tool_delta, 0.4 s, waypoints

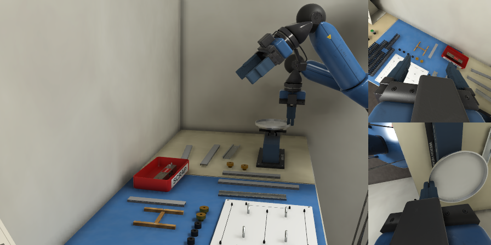R 412 360 1676, -1 100 0, -97 -1 22, 3. L 166 125 1173, -74 66 -10, -13 0 99, 94. Base. Camera 497, 0 21 98, 100 0 0

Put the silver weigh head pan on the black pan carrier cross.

R501500503499500500497 L500500500 B500500500
